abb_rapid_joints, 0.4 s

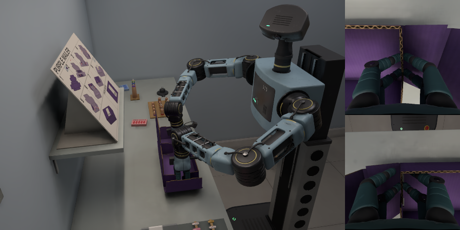R joints 82 36 -100 97 90 -80 -28, 429 -121 787, -17 1 -99, 1 100 1, 24, tips 19 -20 130, 19 20 131, -19 5 131, -19 -7 130. L joints 71 33 -87 96 73 -84 -27, 470 104 788, 2 0 -100, 1 100 0, 0, tips 19 7 130, 19 -8 127, -19 -7 127, -19 7 127. Torso joints 634. Base. Camera 603 1024 1620, -10 -87 -49, -99 13 -4
T_ROB_R: MoveAbsJ [81.6,35.5,-100.0,96.9,90.1,-80.0,-28.3], vmax, fine, tool0;
T_ROB_R: g_MoveTo 24.2;
T_ROB_R: Set_thumb [18.9,-20.3,130.1];
T_ROB_R: Set_index [18.6,20.1,131.3];
T_ROB_R: Set_middle [-18.6,5.3,130.9];
T_ROB_R: Set_ring [-18.6,-6.9,130.4];
T_ROB_L: MoveAbsJ [71.4,33.2,-86.9,95.9,72.6,-83.7,-27.2], vmax, fine, tool0;
T_ROB_L: g_MoveTo 0.0;
T_ROB_L: Set_thumb [18.5,7.4,130.3];
T_ROB_L: Set_index [18.6,-7.6,126.8];
T_ROB_L: Set_middle [-18.6,-6.7,126.6];
T_ROB_L: Set_ring [-18.6,7.2,126.8];
Set_torso [633.9];
Set_base [0.0,0.0,0.0];

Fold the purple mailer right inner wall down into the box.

T_ROB_R: MoveAbsJ [81.1,35.3,-100.5,96.5,89.8,-79.8,-28.4], vmax, fine, tool0;
T_ROB_R: g_MoveTo 94.0;
T_ROB_R: Set_thumb [19.0,-61.9,132.0];
T_ROB_R: Set_index [18.6,58.6,132.3];
T_ROB_R: Set_middle [-18.6,57.6,134.0];
T_ROB_R: Set_ring [-18.6,-58.3,133.6];
T_ROB_L: MoveAbsJ [71.4,32.9,-86.8,95.2,73.0,-83.9,-27.8], vmax, fine, tool0;
T_ROB_L: Set_thumb [18.5,4.4,129.2];
T_ROB_L: Set_index [18.6,3.0,121.2];
T_ROB_L: Set_middle [-18.6,4.9,120.9];
T_ROB_L: Set_ring [-18.6,-4.7,121.0];
Set_base [0.0,0.1,0.0];
